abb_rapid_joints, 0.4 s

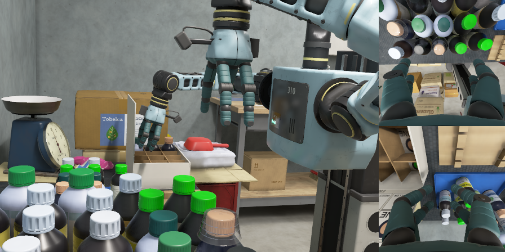R joints 93 90 -93 122 82 -77 -59, 433 -373 925, 27 0 -96, -4 100 -1, 32, tips 18 -24 131, 19 24 131, -19 25 131, -19 -25 131. L joints 144 66 -110 111 -59 110 -44, 372 288 1137, 0 0 -100, 0 -100 0, 112, tips 19 66 131, 19 -66 131, -19 -66 131, -19 66 131. Torso joints 649. Base. Camera 570 913 1226, -21 -96 -18, -98 21 6
T_ROB_R: MoveAbsJ [93.1,90.0,-93.0,122.1,81.6,-76.6,-59.1], vmax, fine, tool0;
T_ROB_R: g_MoveTo 32.4;
T_ROB_R: Set_thumb [18.3,-24.3,130.9];
T_ROB_R: Set_index [18.6,24.3,131.5];
T_ROB_R: Set_middle [-18.6,24.6,131.1];
T_ROB_R: Set_ring [-18.6,-24.5,131.4];
T_ROB_L: MoveAbsJ [143.8,65.9,-110.4,110.8,-59.4,109.8,-43.6], vmax, fine, tool0;
T_ROB_L: g_MoveTo 111.7;
T_ROB_L: Set_thumb [18.6,66.1,131.0];
T_ROB_L: Set_index [18.6,-66.1,131.0];
T_ROB_L: Set_middle [-18.6,-66.1,131.0];
T_ROB_L: Set_ring [-18.6,66.1,131.0];
Set_torso [649.3];
Set_base [0.0,0.0,0.0];

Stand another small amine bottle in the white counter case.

T_ROB_R: MoveAbsJ [96.8,68.0,-99.0,116.1,78.6,-74.5,-42.4], vmax, fine, tool0;
T_ROB_R: g_MoveTo 32.3;
T_ROB_R: Set_thumb [18.3,-24.2,130.9];
T_ROB_R: Set_index [18.6,24.2,131.5];
T_ROB_R: Set_middle [-18.6,24.5,131.1];
T_ROB_R: Set_ring [-18.6,-24.4,131.4];
T_ROB_L: MoveAbsJ [144.2,66.0,-110.8,111.0,-59.3,109.6,-43.6], vmax, fine, tool0;
